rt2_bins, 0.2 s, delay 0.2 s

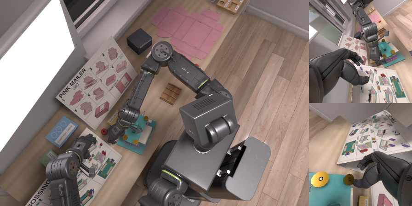R 389 106 115, 0 0 -100, 35 94 0, 34, tips 10 14 104, 20 61 105, 5 61 105, -8 34 51, -18 34 45. L 402 222 323, 0 0 -100, -38 92 0, 40, tips 12 -13 104, 20 -66 105, 6 -66 105, -8 -34 55, -18 -33 50. Base. Camera 123 236 1178, 19 -34 -92, -85 -53 2

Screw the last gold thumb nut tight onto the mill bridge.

0 126 126 128 129 128 160 134 126 136 128 128 128 128 128 128 128 128 128 128 128 128 129 128 128 128 128 128 128 129 128 128 128 128 128 128 128 128 128 128 128 128 128 128 128 128 128 128
